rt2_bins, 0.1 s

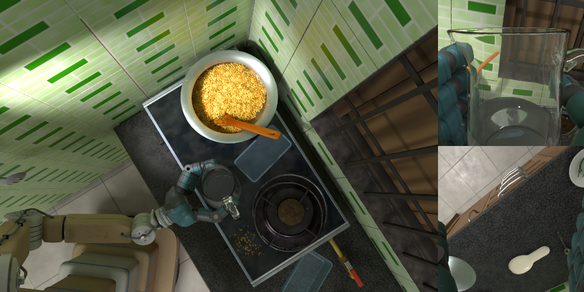R 662 -242 270, 0 0 -100, 0 100 0, 156, tips 0 -96 181, 43 93 184, 14 93 184, -14 93 184, -43 93 184. L 436 483 198, 79 59 13, 57 -80 17, 93, tips 0 63 180, 43 -56 183, 14 -56 183, -14 -56 183, -43 -56 183. Camera 445 479 1369, -2 10 -100, 99 12 -1

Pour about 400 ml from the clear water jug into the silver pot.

0 128 128 128 128 128 128 0 128 128 128 128 128 128 128 128 128 128 128 128 128 128 128 131 134 135 121 122 128 127 128 128 128 128 128 128 128 128 128 128 128 128 128 128 128
